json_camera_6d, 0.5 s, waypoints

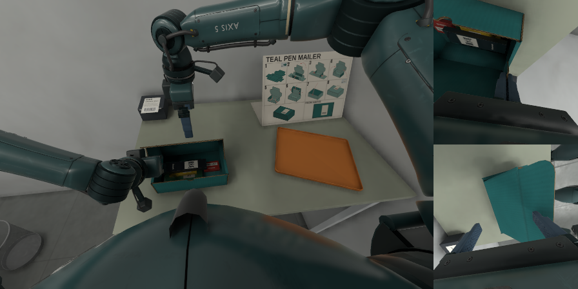R -80 -74 465, 1 65 76, 12 75 -65, 110. L -202 50 497, -9 -7 99, -99 9 -8, 2. Base. Head -7 50. Camera 548, 0 -65 -76
{"right": {"position": [-0.080, -0.074, 0.465], "rotation": [0.993, -0.094, 0.068, 0.115, 0.755, -0.646], "gripper": 0.110}, "left": {"position": [-0.202, 0.050, 0.497], "rotation": [0.087, 0.993, 0.078, -0.992, 0.093, -0.082], "gripper": 0.002}, "base": [0.000, 0.000, 0.000], "head": [-0.120, 0.869]}

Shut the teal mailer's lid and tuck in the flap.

{"right": {"position": [-0.080, -0.057, 0.471], "rotation": [0.990, -0.113, 0.085, 0.141, 0.752, -0.644], "gripper": 0.110}, "left": {"position": [-0.204, 0.064, 0.488], "rotation": [0.079, 0.996, -0.037, -0.994, 0.076, -0.078], "gripper": 0.032}, "base": [0.000, 0.000, 0.000], "head": [-0.120, 0.869]}
